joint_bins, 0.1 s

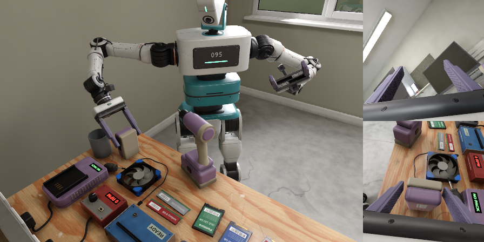R joints 79 115 -91 121 -57 46 -54, 368 -402 87, 52 46 -72, 67 -74 1, 97. L joints -23 64 0 141 -112 -31 -50, 412 194 338, 65 -50 57, -22 -84 -49, 100. Torso joints 389. Camera 1210 -236 693, -84 5 -54, 9 99 -4

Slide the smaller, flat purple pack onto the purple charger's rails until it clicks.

114 121 147 129 116 138 147 193 128 128 129 128 129 128 128 199 128
